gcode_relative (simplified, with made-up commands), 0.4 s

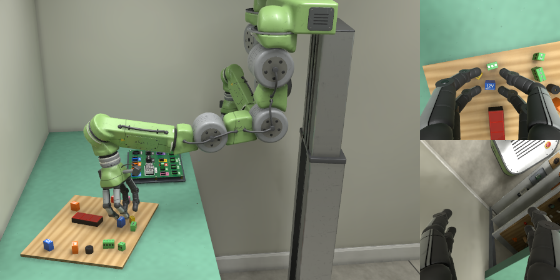R 190 -438 44, 0 0 -100, 50 87 0, 126, tips 18 -74 147, 18 74 147, -18 74 147, -18 -74 147. L 487 297 63, -25 8 -97, 32 95 -1, 30, tips 18 23 146, 18 -23 147, -18 -23 146, -18 23 146. Base. Camera 182 1585 805, 4 -93 -37, -100 -5 2

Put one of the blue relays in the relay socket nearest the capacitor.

T1 G91 G1 X-0.4 Y-0.2 Z0.0
T2 G91 G1 X-0.2 Y0.6 Z-2.5 A-0.2 B0.3 C0.1 S30.1
